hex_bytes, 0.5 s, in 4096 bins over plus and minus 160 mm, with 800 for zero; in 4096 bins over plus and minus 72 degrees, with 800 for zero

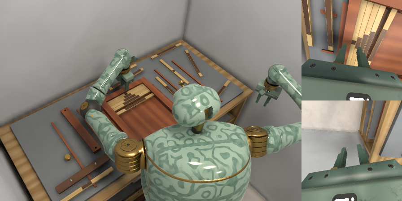R 625 1040 910, 0 100 0, -83 0 55, 30. L -88 1038 994, 2 100 8, 62 5 -78, 30. Base. Camera 1137, 4 76 65, 100 -5 0

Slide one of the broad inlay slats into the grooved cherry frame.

800800800800800800B927BF25483D87D877805BA2800800800
